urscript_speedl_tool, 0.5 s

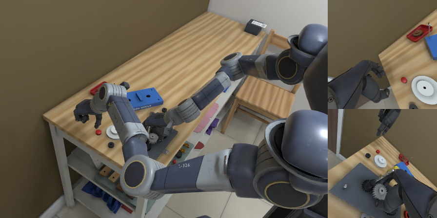R 69 778 690, 3 100 2, -86 1 50, 44, tips 16 16 124, 24 76 125, 6 75 124, -10 43 56, -22 42 51. L -172 715 678, 0 100 0, 85 0 -52, 39, tips 15 -20 124, 24 -73 125, 6 -74 125, -10 -40 66, -22 -39 59. Base. Camera 820, 10 66 74, 99 -15 0

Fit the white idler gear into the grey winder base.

speedl(in_tool([0.001, 0.001, 0.014, -0.01, 0.00, 0.03]), a=5) # right
rq_move(175) # right
set_thumb([0.000, 0.000, 0.000]) # right
set_index([0.000, 0.000, 0.000]) # right
set_middle([0.000, 0.000, 0.000]) # right
set_ring([0.000, 0.000, 0.000]) # right
set_little([0.000, 0.000, 0.000]) # right
speedl(in_tool([0.000, 0.000, 0.000, 0.00, 0.00, 0.00]), a=5) # left
rq_move(153) # left
set_thumb([0.000, 0.000, 0.000]) # left
set_index([0.000, 0.000, 0.000]) # left
set_middle([0.000, 0.000, 0.000]) # left
set_ring([0.000, 0.000, 0.000]) # left
set_little([0.000, 0.000, 0.000]) # left
set_base([0.000, 0.000, 0.000])
